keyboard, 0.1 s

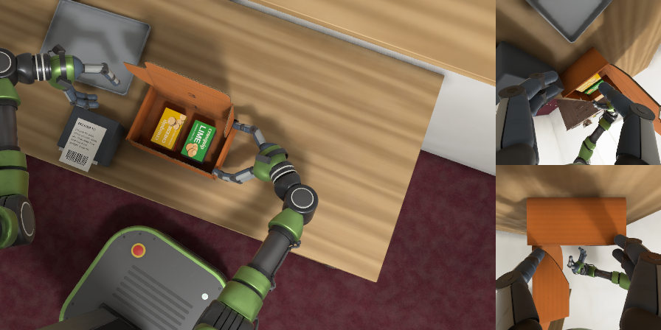R -40 1444 261, -82 46 34, -34 8 -94, 104, tips 0 -61 145, 12 60 147, -12 60 147. L -340 1409 397, 61 77 -18, 75 -49 45, 61, tips 0 39 145, 12 -38 146, -12 -38 146. Base. Camera 2309, 0 99 15, 100 0 0

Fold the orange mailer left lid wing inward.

R> f5 L> d8 w12 k1 q1 l1 x1
